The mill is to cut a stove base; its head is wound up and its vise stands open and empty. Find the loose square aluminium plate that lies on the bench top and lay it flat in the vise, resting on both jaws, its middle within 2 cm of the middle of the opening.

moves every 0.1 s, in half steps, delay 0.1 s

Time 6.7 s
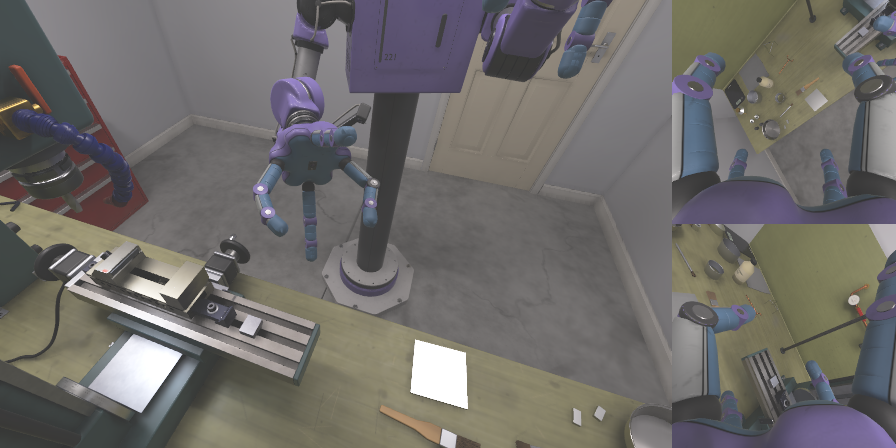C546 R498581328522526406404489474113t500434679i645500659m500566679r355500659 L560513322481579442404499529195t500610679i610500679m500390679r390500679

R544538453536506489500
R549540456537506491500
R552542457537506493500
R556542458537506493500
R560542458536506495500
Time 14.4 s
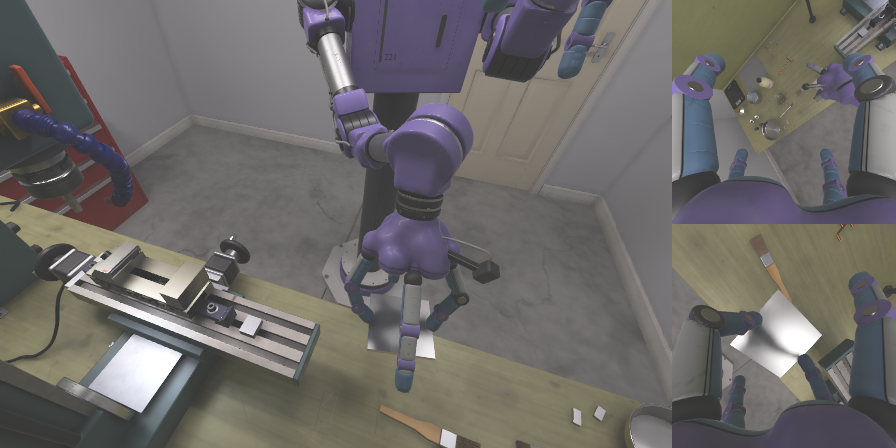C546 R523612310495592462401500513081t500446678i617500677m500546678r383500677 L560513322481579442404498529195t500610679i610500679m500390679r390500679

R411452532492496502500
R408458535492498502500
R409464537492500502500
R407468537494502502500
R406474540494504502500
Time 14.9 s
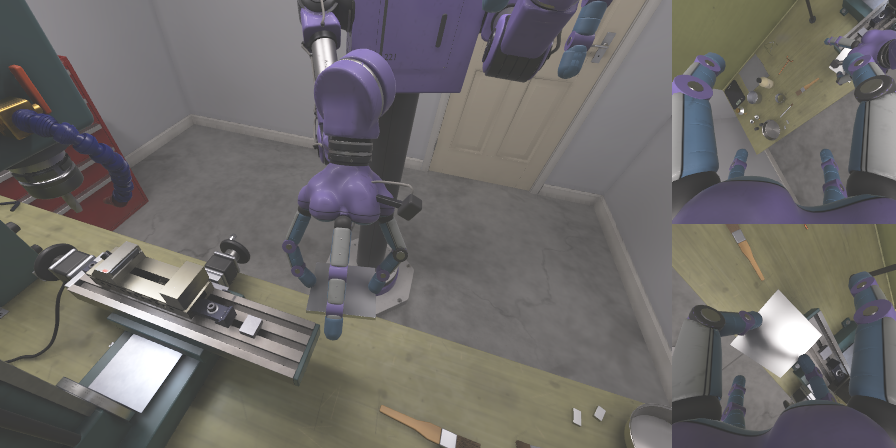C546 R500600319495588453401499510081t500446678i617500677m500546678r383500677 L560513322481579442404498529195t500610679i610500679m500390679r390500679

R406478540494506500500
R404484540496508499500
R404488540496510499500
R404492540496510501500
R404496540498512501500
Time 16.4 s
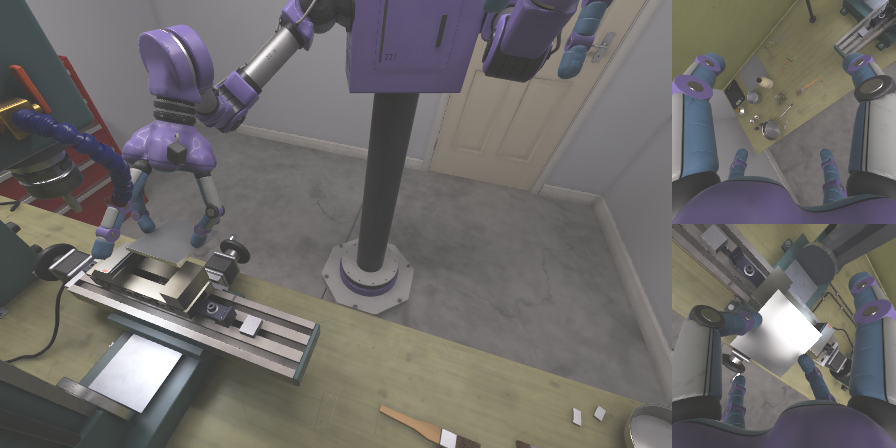C546 R428598340483585450405501532081t500446678i617500677m500546678r383500677 L560513322481579442404498529195t500610679i610500679m500390679r390500679

hold
hold
hold
R497500490
R492498481
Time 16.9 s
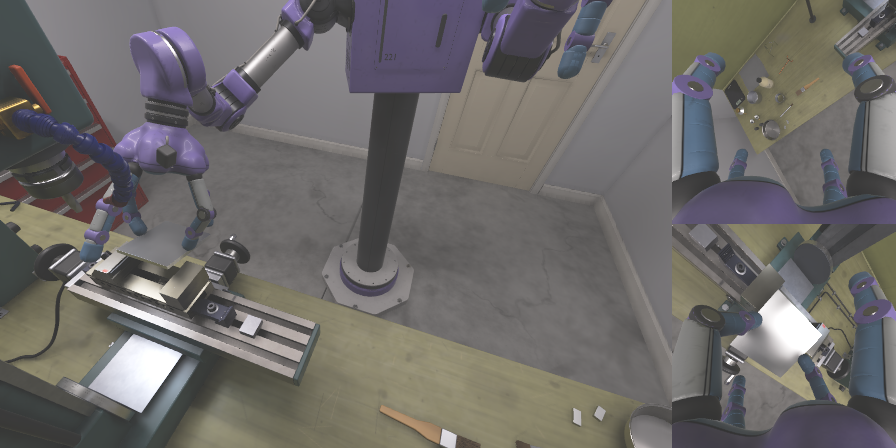C546 R426598339483585450405500533081t500446678i617500677m500546678r383500677 L560513322481579442404498529195t500610679i610500679m500390679r390500679

R488496474499500498500
R485494473499500496500
R488496476499500496500
R492496480
R493496483497500499500
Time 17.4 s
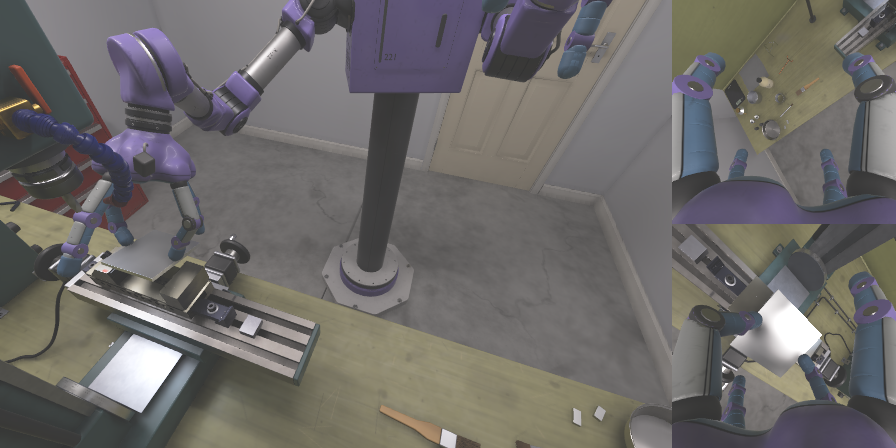C546 R423598332485585450405503533081t500446678i617500677m500546678r383500677 L560513322481579442404499529195t500610679i610500679m500390679r390500679

R494494487
R496500495
R499504498
R500506500
R499504503
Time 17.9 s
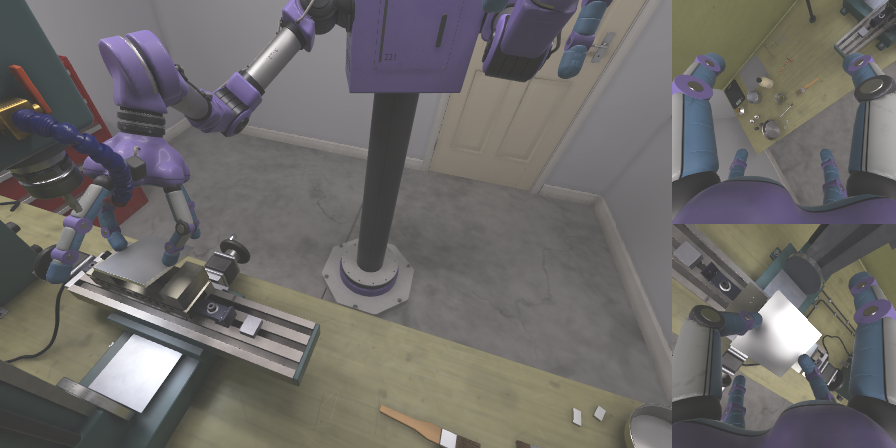C546 R422598330486585449405504532081t500446678i617500677m500546678r383500677 L560513322481579442404498529195t500610679i610500679m500390679r390500679

R499502503
R498502501501500502500
R500502500
R502502499501500504500
R502502499501500504500
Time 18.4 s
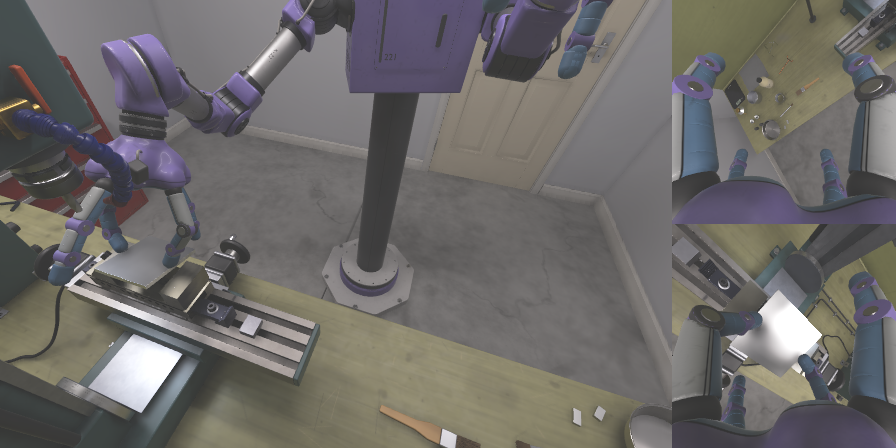C546 R421599330485585449405503532081t500446678i617500677m500546678r383500677 L560513322481579442404498529195t500610679i610500679m500390679r390500679

R502502499501500504500
R502504499
R501508497
R499510496
R499510496
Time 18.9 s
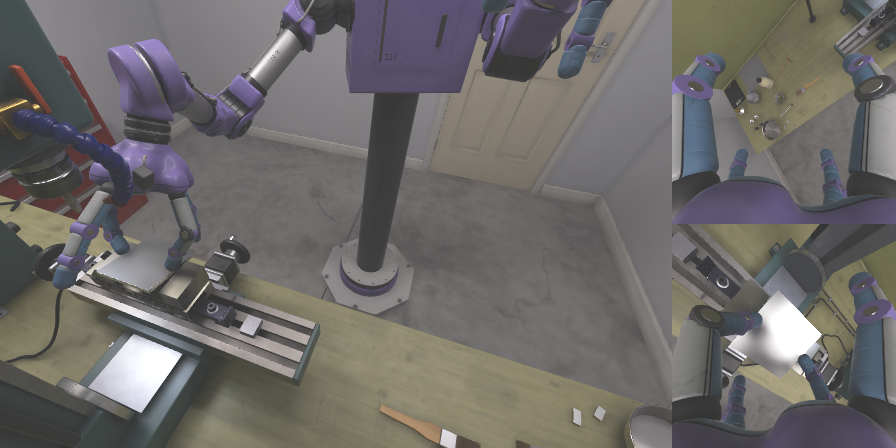C546 R422600330483585450405500532081t500446678i617500677m500546678r383500677 L560513322481579442404498529195t500610679i610500679m500390679r390500679

R499506498
hold
hold
R500502500t500513496i503500498m500482493r497500498
Rt500504499i514500492m500496498r486500492
Rt500495500i522500486m500512500r478500486
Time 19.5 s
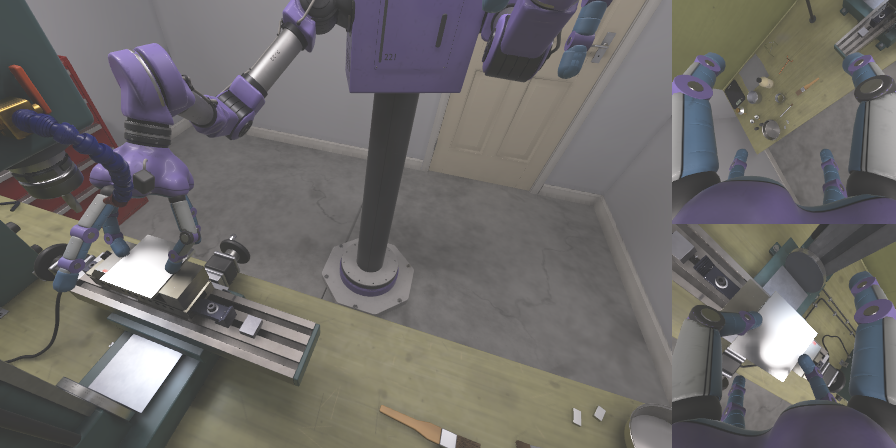C546 R422601329483585450405500533081t500446678i618500676m500546678r382500676 L560513322481579442404498529195t500610679i610500679m500390679r390500679

Rt500491501i520500487m500517501r480500487
Rt500489501i516500488m499520501r484500488
Rt500489501i510500492m499516501r490500492
R500502500t500492501m498512501
hold
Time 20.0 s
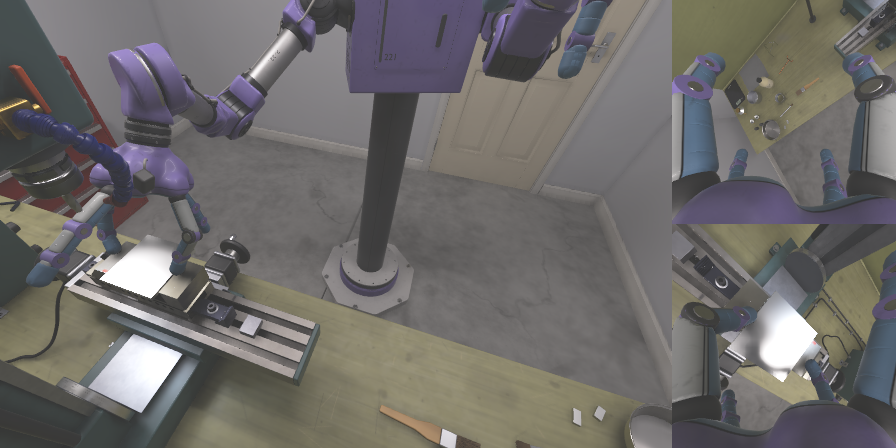C546 R422601329483585449405500532110t500436679i644500659m501565678r356500659 L560513322481579442404498529195t500610679i610500679m500390679r390500679

R501500502t500499500m498502500
R501496504t500508499i498500502m499489499r502500502
R504490511t500515497i492500506m499478496r508500506
R508488520t500518496m500473494
R514490533t500496501i503500497m500505501r497500497
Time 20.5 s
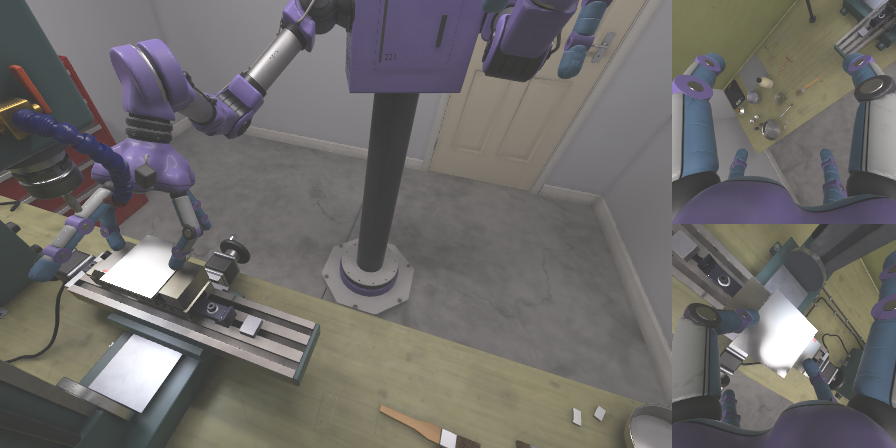C546 R422600331483585450405500532090t500444677i641500662m500554677r359500662 L560513322481579442404498529195t500610679i610500679m500390679r390500679

R521492546502496499500i507500495r493500495
R527488559502492499500i506500496
R534482569500488500500i502500498
R543478571500486500500
R550474566501486497500i501500499
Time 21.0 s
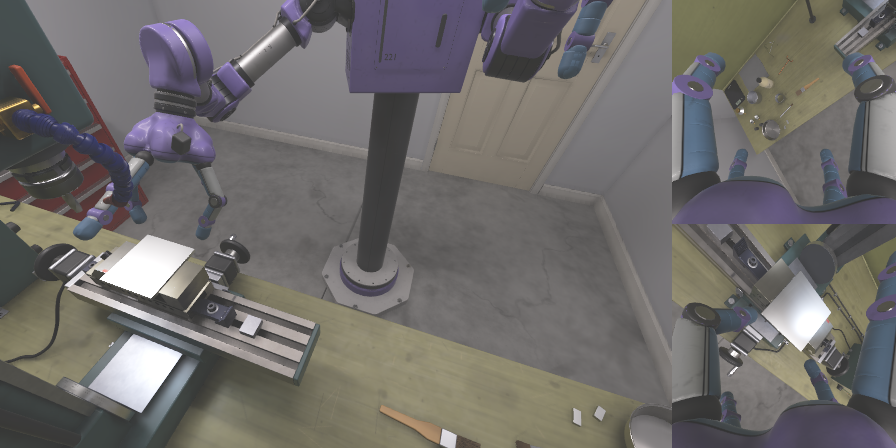C546 R429596346485584448404499527106t500437679i644500659m500563679r354500658 L560513322481579442404498529195t500610679i610500679m500390679r390500679

R549474556503488497500i505500496
R543474543503492497500i505500496
R535478531i502500498
R527482519501498497500
R516490512i501500499
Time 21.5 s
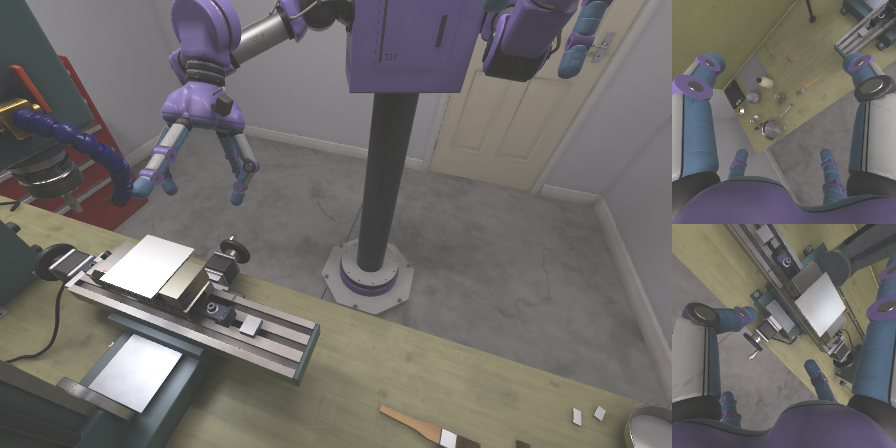C546 R441590358489585448402500520106t500437679i645500659m500563679r354500658 L560513322481579442404498529195t500610679i610500679m500390679r390500679

R508496504
hold
hold
R498500501
hold
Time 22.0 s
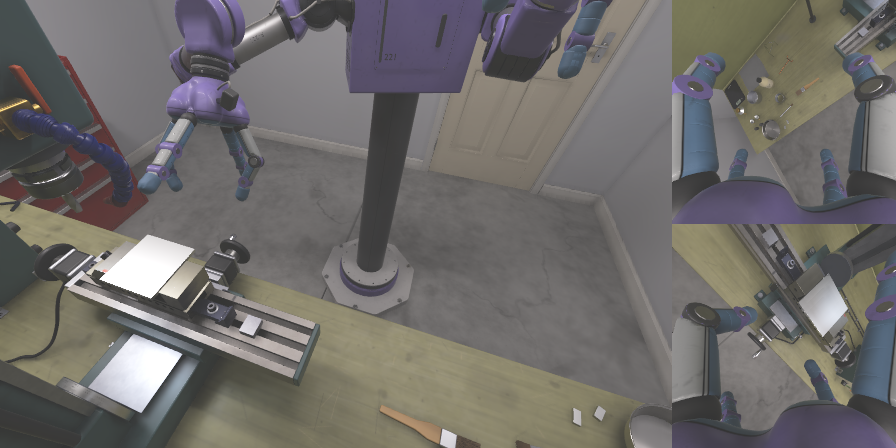C546 R443589359490585448402500520106t500437679i645500659m500563679r354500658 L560513322481579442404498529195t500610679i610500679m500390679r390500679

hold
hold
hold
hold
hold
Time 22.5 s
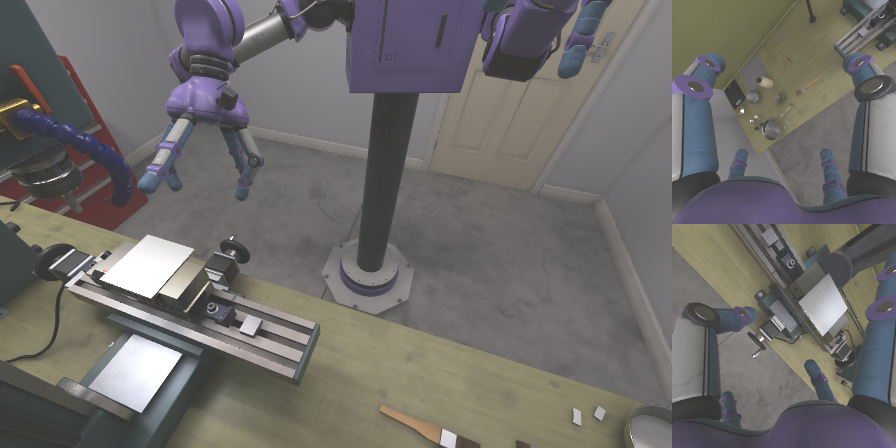C546 R442589359490585448402500520106t500437679i645500659m500563679r354500658 L560513322481579442404498529195t500610679i610500679m500390679r390500679

hold
hold
hold
hold
hold
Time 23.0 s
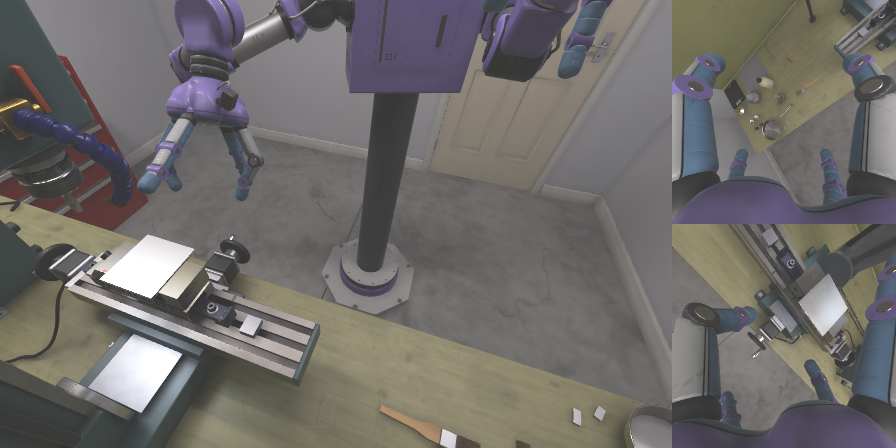C546 R442589359490585448402500520106t500437679i645500659m500563679r354500658 L560513322481579442404498529195t500610679i610500679m500390679r390500679

done
